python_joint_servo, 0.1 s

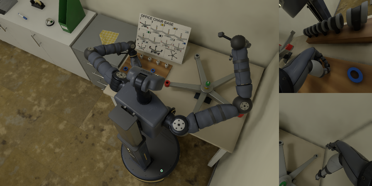R joints 107 38 -70 81 -107 95 -141, 620 -220 1175, 0 0 -100, 100 0 0, 96, tips 15 -12 123, 21 106 124, 4 106 125, -13 107 122, -28 104 102. L joints 56 83 -78 107 116 -80 -109, 321 367 786, 0 0 -100, 57 82 0, 6, tips 15 -31 125, 15 -61 126, 6 -43 74, -10 -40 66, -22 -39 59. Torso joints 618. Base. Camera -302 -423 2300, 29 37 -88, 65 -76 -11
right.servo_j([1.863, 0.671, -1.213, 1.417, -1.863, 1.655, -2.458])
right.gripper.move(0.096)
right.move_thumb(0.015, -0.012, 0.123)
right.move_index(0.021, 0.106, 0.124)
right.move_middle(0.004, 0.106, 0.125)
right.move_ring(-0.013, 0.107, 0.122)
right.move_little(-0.028, 0.104, 0.102)
left.servo_j([0.984, 1.448, -1.368, 1.864, 2.032, -1.400, -1.906])
left.gripper.move(0.006)
left.move_thumb(0.015, -0.031, 0.125)
left.move_index(0.015, -0.061, 0.126)
left.move_middle(0.006, -0.043, 0.074)
left.move_ring(-0.010, -0.040, 0.066)
left.move_little(-0.022, -0.039, 0.059)
torso.move(0.618)
base.move(0.000, 0.000, 0.000)

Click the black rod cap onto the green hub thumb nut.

left.servo_j([0.983, 1.447, -1.369, 1.864, 2.031, -1.398, -1.906])
left.gripper.move(0.000)
left.move_thumb(0.017, -0.057, 0.115)
left.move_index(0.020, -0.037, 0.115)
left.move_middle(0.006, -0.043, 0.071)
left.move_ring(-0.010, -0.040, 0.063)
left.move_little(-0.021, -0.039, 0.056)
base.move(0.000, 0.000, -0.001)
